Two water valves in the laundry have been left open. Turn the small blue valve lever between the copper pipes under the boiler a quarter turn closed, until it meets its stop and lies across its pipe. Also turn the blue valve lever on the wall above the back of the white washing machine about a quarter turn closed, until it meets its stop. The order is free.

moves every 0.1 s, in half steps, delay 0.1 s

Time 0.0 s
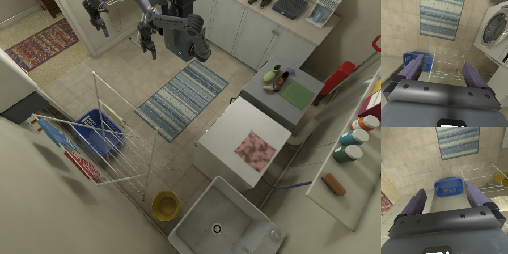C566 R337756560500600500575500434094e388692615 L429763514500600500575500434094e508683493

hold
B504498503
B513494512
B525488525
B536483536
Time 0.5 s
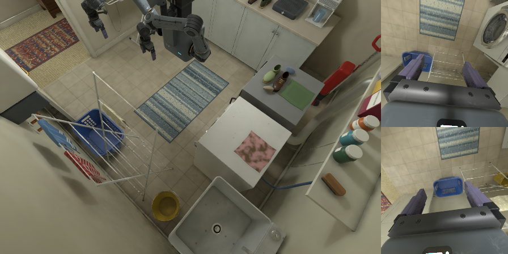C566 R334756554500600500577500436094e385692613 L428763511500600500577500436094e506683492

B546480544
B552477550
B555476553
B555476553
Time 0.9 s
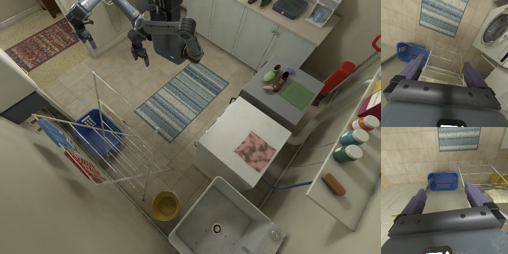C566 R317756523500600500585500447094e361692590 L415763493500600500585500447094e497683486

B552478550
B545481544
B536484535
B525489524
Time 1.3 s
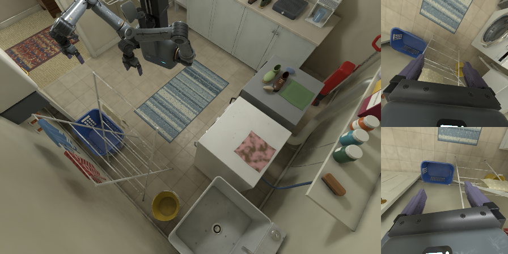C566 R304756487500600500592500460094e337692559 L406762472500600500592500460094e488683477

B512494512
hold
hold
hold
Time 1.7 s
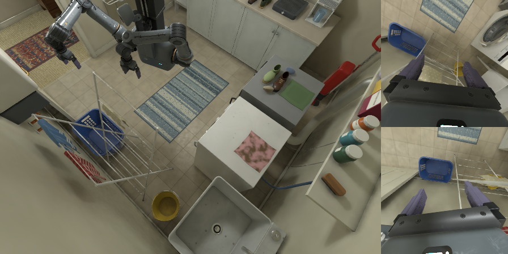C566 R302756479500600500593500463094e331692548 L404763467500600500593500463094e485683474

hold
hold
hold
R477516499495494504500e497502515
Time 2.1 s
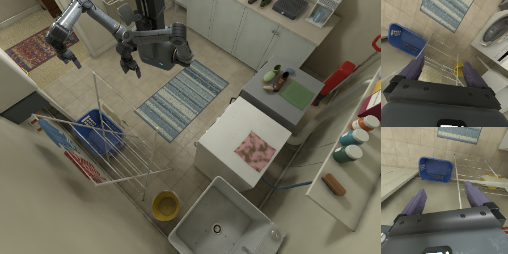C566 R302756480500600500593500463094e331692549 L404763468500600500593500463094e485683474

R451534498489488509496e485512529
R431548499484484516500
R420556497482480519493
R417558494481478521500
